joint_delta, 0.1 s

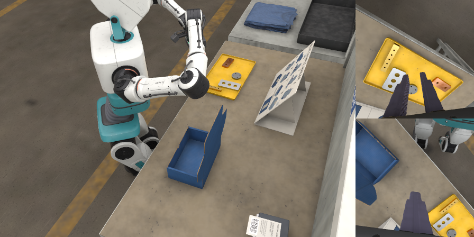R joints 118 40 -84 113 120 -103 77, 349 -147 323, 0 0 -100, 0 100 0, 0. L joints 100 43 -98 117 77 -80 76, 476 153 161, 34 0 -94, 0 100 0, 24. Torso joints 360. Base. Camera 77 -1196 1187, 11 67 -73, 97 -23 -7

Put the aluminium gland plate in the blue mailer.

R501502501502500500500500 L500497500499500498502500 B503500538
